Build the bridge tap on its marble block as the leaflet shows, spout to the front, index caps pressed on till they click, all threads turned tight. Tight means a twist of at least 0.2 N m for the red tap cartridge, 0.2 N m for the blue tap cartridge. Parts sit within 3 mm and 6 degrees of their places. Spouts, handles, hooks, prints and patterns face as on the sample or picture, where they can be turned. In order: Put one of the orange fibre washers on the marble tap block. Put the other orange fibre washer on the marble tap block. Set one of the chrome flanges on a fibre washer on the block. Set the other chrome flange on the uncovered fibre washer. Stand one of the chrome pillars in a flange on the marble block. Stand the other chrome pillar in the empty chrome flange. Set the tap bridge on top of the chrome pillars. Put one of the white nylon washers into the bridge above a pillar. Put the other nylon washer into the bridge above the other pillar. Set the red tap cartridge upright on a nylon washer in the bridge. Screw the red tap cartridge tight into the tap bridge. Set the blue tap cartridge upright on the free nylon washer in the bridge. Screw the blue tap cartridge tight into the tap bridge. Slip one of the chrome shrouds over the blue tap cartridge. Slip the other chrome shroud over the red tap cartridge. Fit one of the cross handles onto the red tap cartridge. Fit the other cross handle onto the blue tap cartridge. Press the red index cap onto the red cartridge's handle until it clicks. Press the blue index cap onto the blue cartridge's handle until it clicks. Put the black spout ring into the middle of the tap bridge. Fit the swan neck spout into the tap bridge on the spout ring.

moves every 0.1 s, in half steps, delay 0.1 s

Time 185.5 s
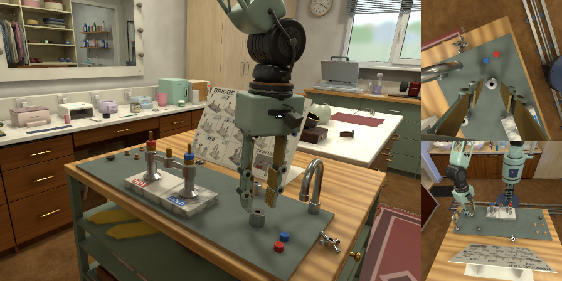C518 R530579394500600500407500464052e449417357

R500534500
R500540500
R500536500
R500528500
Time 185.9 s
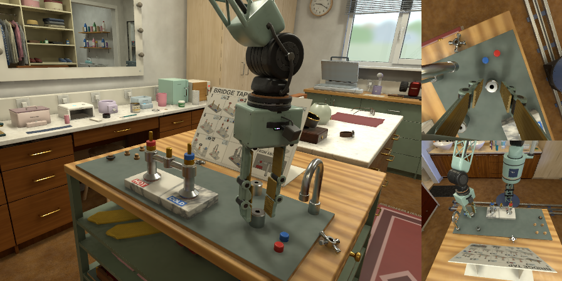C518 R530587394500600500407500464052e451421358

R500514500
R500508500
R499506501
hold
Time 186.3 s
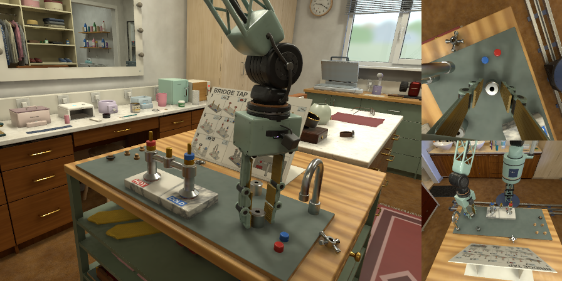C518 R530590394500600501407500464052e452424359

R500500500
R500500500499500499473
hold
R500500500500500500500
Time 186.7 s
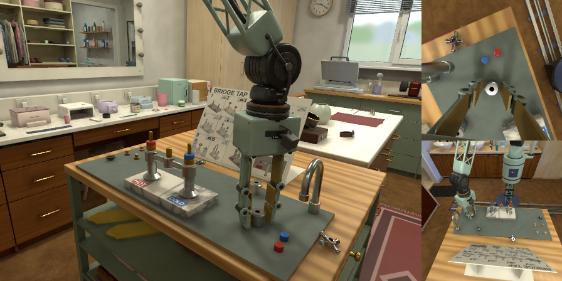C518 R530590394501600500407501464052e452424359

hold
hold
hold
hold
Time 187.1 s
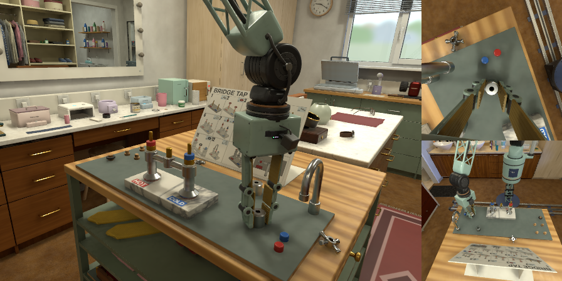C518 R530590394500600500407501464036e452424359

hold
R500480500
R499456501
R489420506500494500500
R474400513499486501500
